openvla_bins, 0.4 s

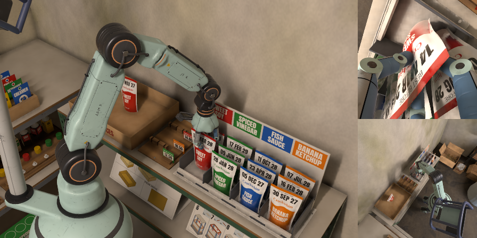R 91 91 1451, 0 76 65, 63 -50 59, 10, tips 0 -15 147, 10 7 146, -11 7 146. Base. Camera 1146, -1 -77 -64

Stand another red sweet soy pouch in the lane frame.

129 129 131 128 128 128 0 128 128 128 128 128 128 128 128 128 128 128 128
